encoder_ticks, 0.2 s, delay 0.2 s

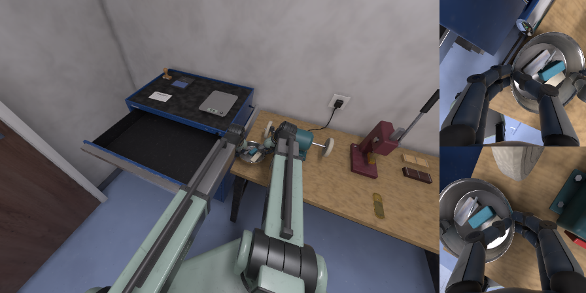R joints 38 86 62 14 -70 63, 517 -460 860, 36 2 -93, -23 -97 -11, 0, tips 0 -9 144, 12 6 146, -12 5 146. L joints -44 87 198 0 -67 123, 549 -323 860, 24 -24 -94, -22 -96 19, 0, tips 0 8 145, 12 -8 146, -12 -6 146. Torso joints 615. Camera 34 -28 1583, 62 -22 -75, -34 -94 0
2478,3024,62,2212,1248,2770,0,0,-9,144,12,6,146,-12,5,146,1542,3036,198,2051,1289,3450,0,0,8,145,12,-8,146,-12,-6,146,615

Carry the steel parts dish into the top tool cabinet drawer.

2476,3083,41,2216,1182,2755,0,0,3,139,12,-3,142,-12,-4,142,1535,3082,168,2037,1242,3491,0,0,-5,138,12,3,141,-12,2,142,615
